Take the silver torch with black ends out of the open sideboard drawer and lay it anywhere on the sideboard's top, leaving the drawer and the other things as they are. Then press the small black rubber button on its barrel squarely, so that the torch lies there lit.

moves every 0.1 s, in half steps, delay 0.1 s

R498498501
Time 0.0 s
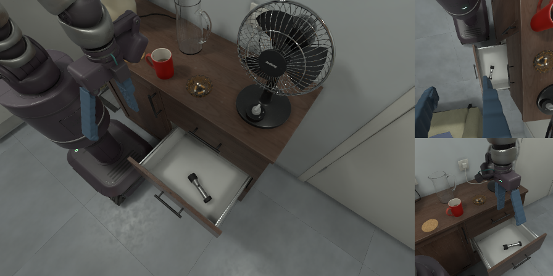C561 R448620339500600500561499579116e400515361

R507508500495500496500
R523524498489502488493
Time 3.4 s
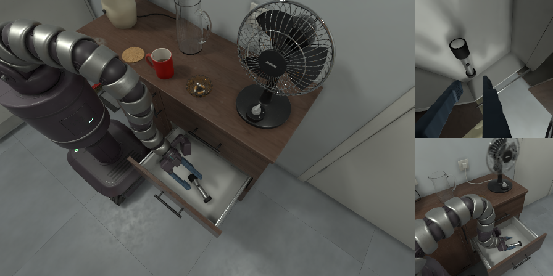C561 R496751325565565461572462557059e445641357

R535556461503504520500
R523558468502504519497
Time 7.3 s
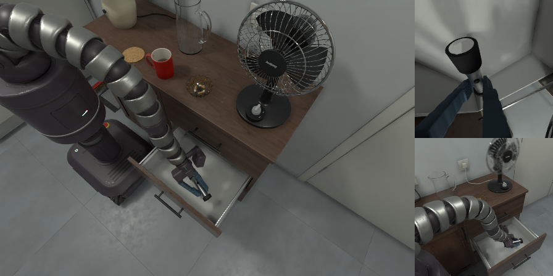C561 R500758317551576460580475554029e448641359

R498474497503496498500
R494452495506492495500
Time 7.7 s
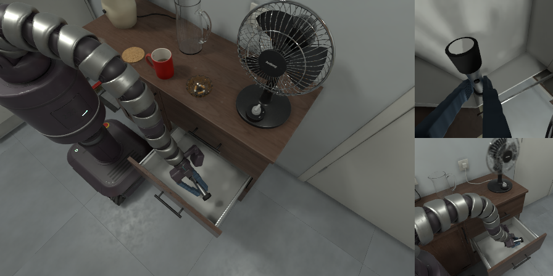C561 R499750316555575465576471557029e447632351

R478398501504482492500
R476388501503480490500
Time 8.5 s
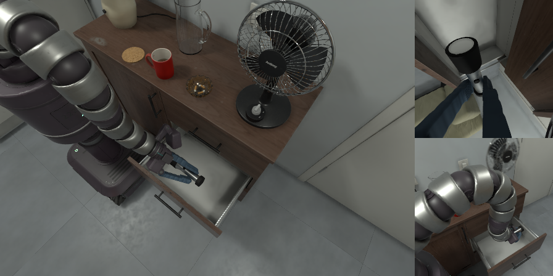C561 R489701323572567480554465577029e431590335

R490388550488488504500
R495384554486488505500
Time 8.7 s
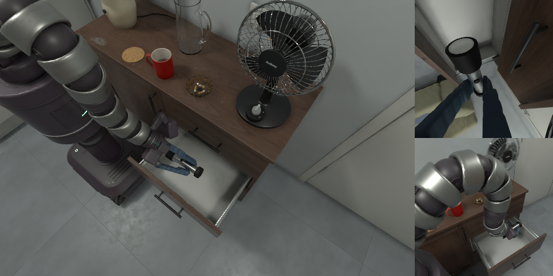C561 R488689328571567480551470581029e430577342

R497388560486488505500
R500392560488488507500e481394584
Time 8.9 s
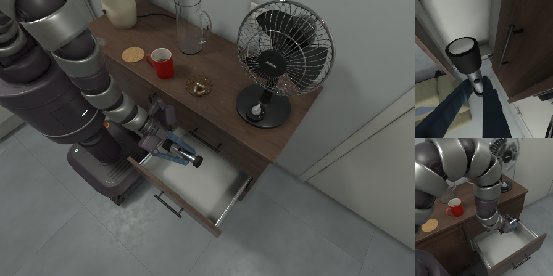C561 R488677335571568480548475584029e429565352

R501398564489486508500e477396585
R506398571489484508500e472398589
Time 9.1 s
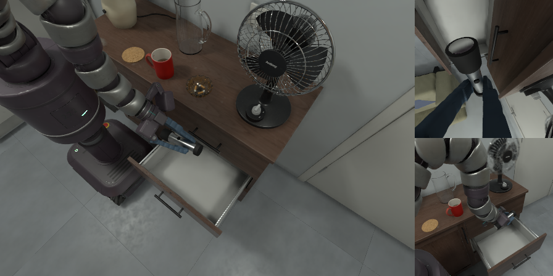C561 R488666342570569480544480587029e427553361

R509402578490482510500e468402590
R516406584493480510500e465410579
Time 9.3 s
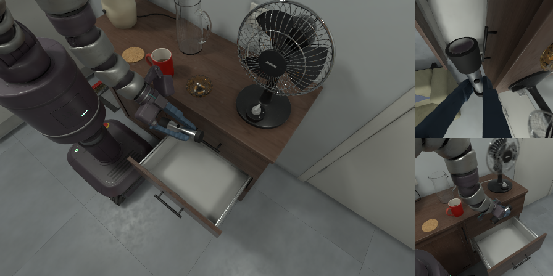C561 R489656350568571482539485591029e423543371

R521412587496478511500e465420564
R524420592496476511500e468430547
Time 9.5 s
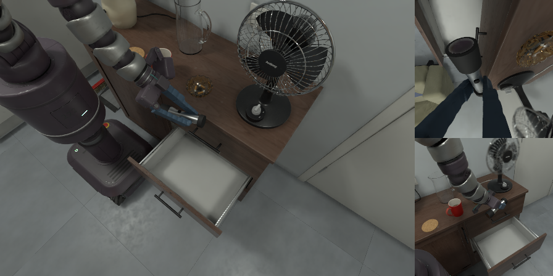C561 R491647359567573485533489594029e419534379

R529426601498474511500
R532436609503470510500
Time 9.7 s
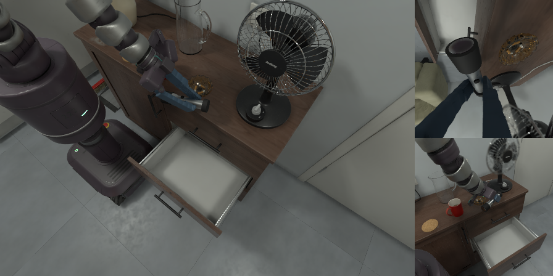C561 R494639371564576490525491596029e416527384

R539446608507468510500
R543454613510466510500
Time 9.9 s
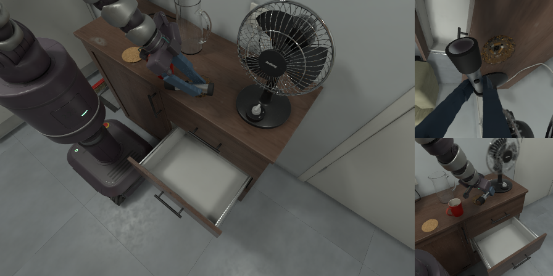C561 R499634382562578498515490598029e416523385

R551464614510464507500
R553474613512464503500
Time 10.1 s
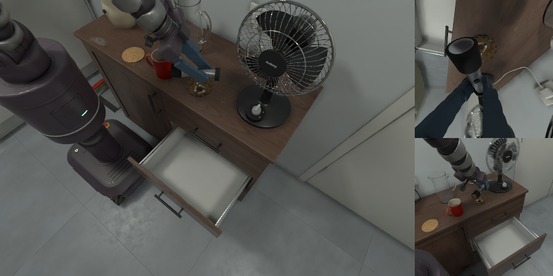C561 R504630394559580508503488599029e419522383

R560490610514466502500
R567504602514468499500
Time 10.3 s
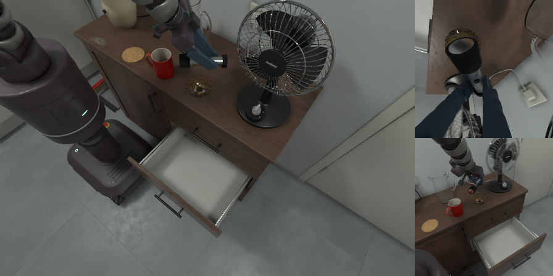C561 R511629406556581519491483598029e425525380

R571522584513474498500
R567540565511480494500
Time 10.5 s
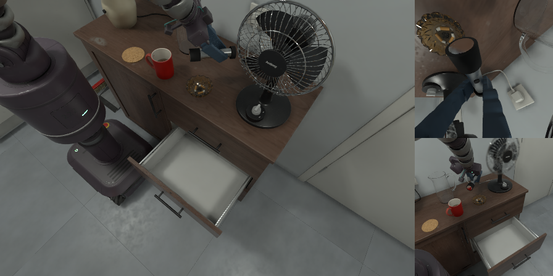C561 R519632416553580529480479596029e432534378

R563552543510488493500
R559562525506494495500e543590533
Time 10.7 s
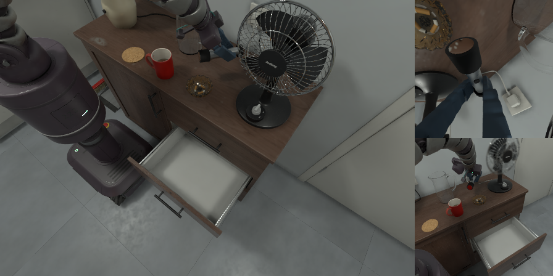C561 R526638421552578535475475593029e436544378

R548558511502500496500e537570539
R537544502499502496500e530544533
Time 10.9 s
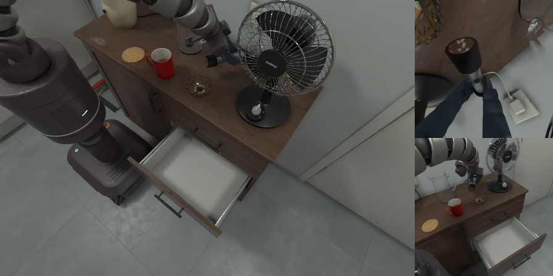C561 R531645422552577537474474593029e441553382

R517524500
hold
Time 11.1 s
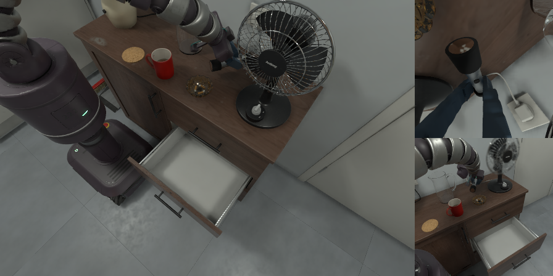C561 R534648422553576537473474593029e443556384

hold
hold
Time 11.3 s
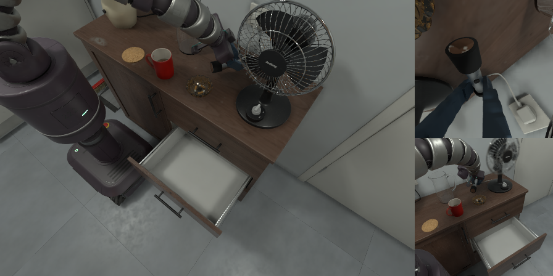C561 R534649422553576537473474593029e443556384

hold
hold
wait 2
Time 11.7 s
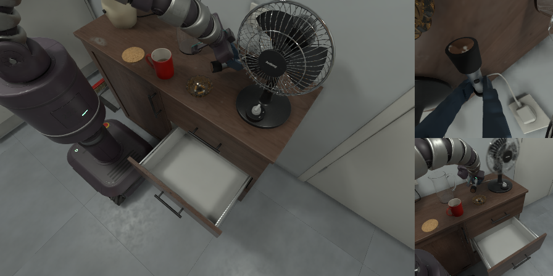C561 R534649422553576537473474593029e443556384

hold
R498508497
R496522498499500498500e510512500
R496526498e509512498
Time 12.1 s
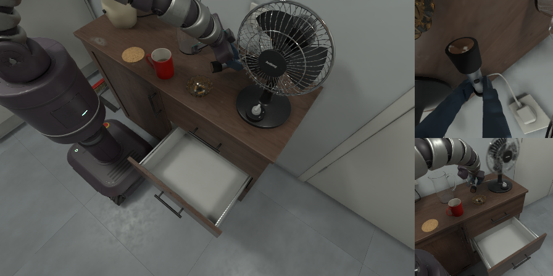C561 R534651422553576536473474593029e444557384

R494520499e506512501
R494514499e504512502
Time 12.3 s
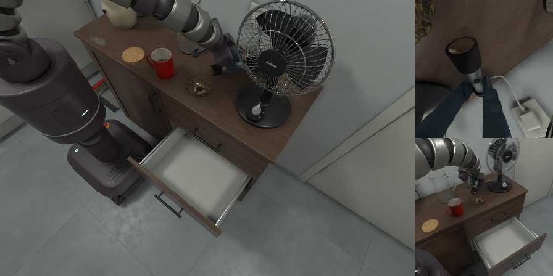C561 R534654422554576536473475593029e444559384

R494510499e507508502
R497508500e505508504
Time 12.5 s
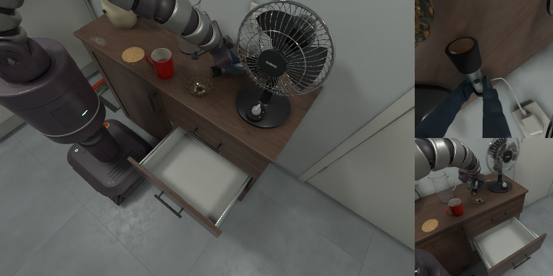C561 R534655422554576536473475593029e445560384

R497506500e504508505
Re504506505
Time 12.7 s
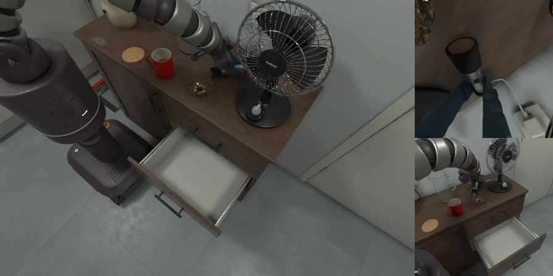C561 R534657422554576536473475593029e445561384

hold
hold
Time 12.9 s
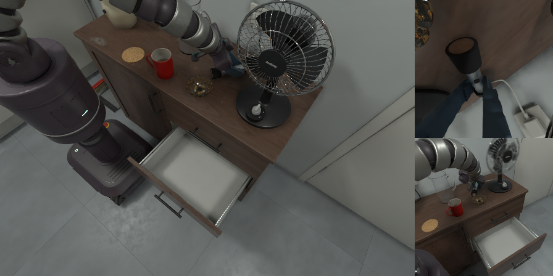C561 R534657422554576536473475593029e445561385

R497496500
hold
R497496502
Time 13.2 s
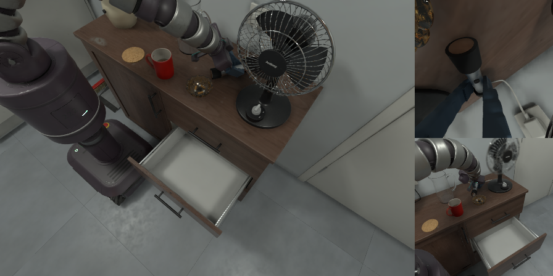C561 R534657422554576536473475593029e445561385

hold
R496496501
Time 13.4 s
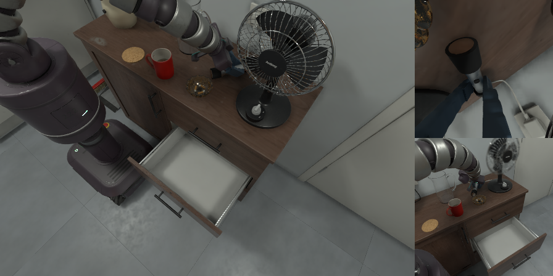C561 R534657422554576536473475593029e445561385

hold
hold
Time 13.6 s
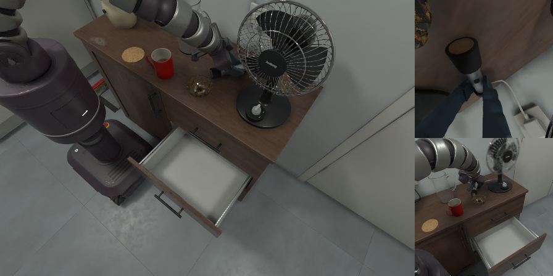C561 R533657422554576536473475593029e445561385

R497498500
R497500500
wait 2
R497498500
R497498500502500499519
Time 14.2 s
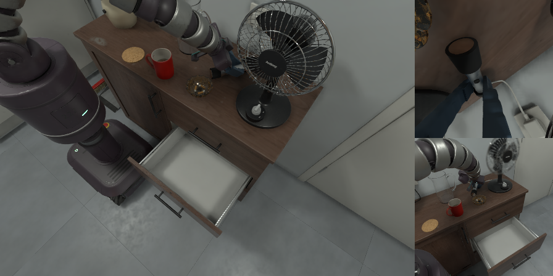C561 R533657422554576536473475593029e445561385

hold
hold
